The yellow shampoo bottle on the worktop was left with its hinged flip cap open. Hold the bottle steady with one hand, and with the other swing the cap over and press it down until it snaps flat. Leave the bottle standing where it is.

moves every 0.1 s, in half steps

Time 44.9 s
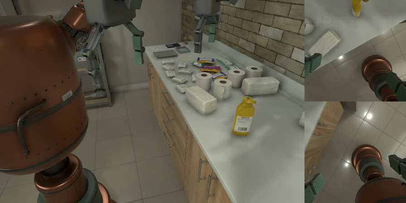C532 R476550360500600500445500416138e421498295 L548562443500600500445500416138e474488493

hold
R498502499 L498502499
R498510499e505522497 L498510499e500512500
R498524499e510542495 L500524500e502524501
R500540500e515564494 L500540500e502540501
R503554499e515574494 L501552498e504552501
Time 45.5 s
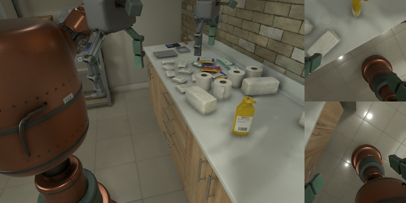C532 R476554360500600500445500416138e422502294 L548566443500600500445500416138e474490493

R501566498e515584492 L501566498e504560501
R501572498e515586492 L498570499e505566504
R498568499e515582494 L498568499e505566504
R500564500e512576496 L500562500e504566506
R500560500e512574496 L500560500e505566504
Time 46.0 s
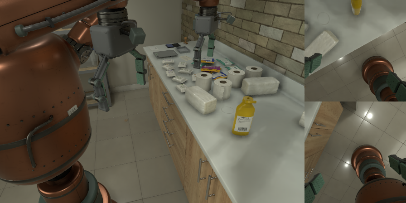C532 R477567360500600500445500416138e425518293 L548579443500600500445500416138e475502494

R500560500e512572496 L500560500e505568504
R498564499e513576494 L500566500e507570504
R498562499e513574494 L501562498e506570506
R498562499e513572494 L498562499e506568506
R500560500e513570494 L498558499e506568506
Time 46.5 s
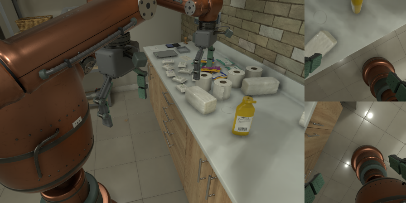C532 R477578360500600500445500416138e427532292 L548591443500600500445500416138e476515495

R500560500e515570494 L498558499e506568506
R500560500e515572494 L498562499e508570507
R500558500e515570494 L500560500e508570507
R498558499e515570492 L500560500e508572507
R498560499e515572492 L500558500e508574509
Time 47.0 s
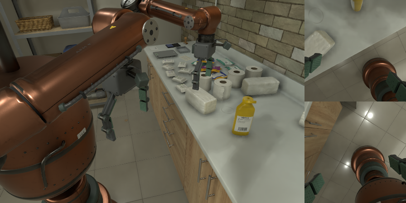C532 R477590360500600500445500416138e430545291 L548602443500600500445500416138e477528497

R498560499e517574493 L498560499e509578511
R498556499e519572494 L498556499e509578511
R498548499e518566496 L497548501e508576513
R497534501e516552497 L497532501e505558510
Re511534499
